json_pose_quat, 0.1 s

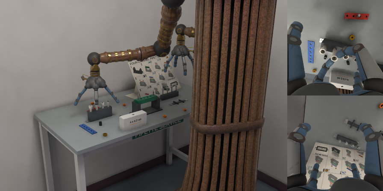R 665 -9 202, 0 0 -100, 0 100 0, 195, tips 0 -110 179, 109 0 179, 0 109 179, -109 0 179. L 389 626 108, 0 0 -100, 100 -9 0, 15, tips 0 17 162, 129 0 170, 0 -18 162, -130 0 170. Base. Camera -1631 800 909, 91 -21 -35, -23 -97 -1
{"right": {"position": [0.665, -0.009, 0.202], "rotation": [0.001, 0.000, -1.000, 0.001], "gripper": 0.195, "thumb": [0.000, -0.110, 0.179], "index": [0.109, 0.000, 0.179], "middle": [0.000, 0.109, 0.179], "ring": [-0.109, 0.000, 0.179]}, "left": {"position": [0.389, 0.626, 0.108], "rotation": [0.002, -0.739, -0.674, -0.001], "gripper": 0.015, "thumb": [0.000, 0.017, 0.162], "index": [0.129, 0.000, 0.170], "middle": [0.000, -0.018, 0.162], "ring": [-0.130, 0.000, 0.170]}, "base": [0.000, 0.000, 0.000]}

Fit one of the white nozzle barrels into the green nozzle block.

{"right": {"rotation": [0.001, 0.000, -1.000, 0.000]}, "left": {"position": [0.390, 0.625, 0.157], "rotation": [0.001, -0.739, -0.673, 0.000], "gripper": 0.001, "thumb": [0.000, 0.012, 0.158], "index": [0.120, 0.000, 0.175], "middle": [0.000, -0.007, 0.155], "ring": [-0.126, 0.000, 0.172]}}
